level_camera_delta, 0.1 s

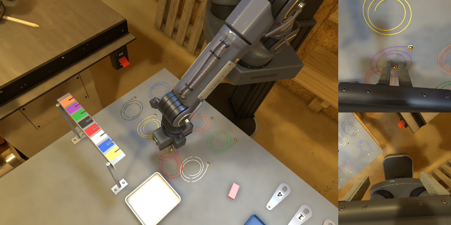R 14 328 734, 0 100 0, -18 0 98, 110. L 38 685 306, -1 100 1, 84 0 54, 15. Camera 700, 4 84 53, 100 -5 0

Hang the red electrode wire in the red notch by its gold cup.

R500500500500500500500 L501502500
